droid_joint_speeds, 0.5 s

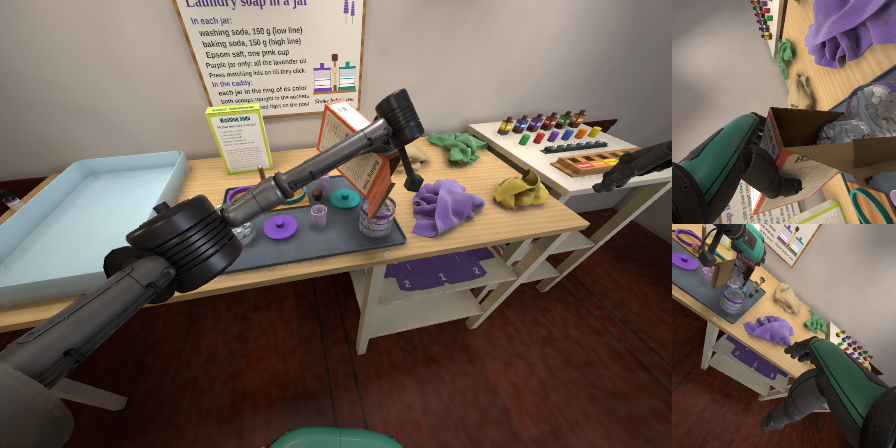R joints 4 67 41 122 84 -96 6, 396 -394 292, 0 1 -100, 97 25 0, 96, tips 15 -12 123, 21 106 124, 4 106 125, -13 107 122, -28 104 102. L joints 78 0 -63 71 10 -75 -8, 677 -48 232, 59 54 -60, -66 75 3, 54, tips 14 -5 124, 21 -75 126, 5 -75 125, -12 -75 122, -28 -88 110. Torso joints 241. Base. Head 3 37. Camera 143 4 496, 71 4 -70, 5 -100 -1

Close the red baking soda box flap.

[0.00, 0.00, 0.00, 0.00, 0.00, 0.00, 0.00, 0.00, 0.000, 0.000, 0.000, 0.000, 0.000, 0.000, 0.000, 0.000, 0.000, 0.000, 0.000, 0.000, 0.000, 0.000, 0.000, 0.00, -0.01, 0.05, -0.07, 0.06, 0.05, -0.01, 0.59, 0.000, 0.000, 0.000, 0.000, 0.000, 0.000, 0.000, 0.000, 0.000, 0.000, 0.000, 0.000, 0.000, 0.000, 0.000, 0.000, 0.000, 0.000, 0.000, 0.00, 0.00]
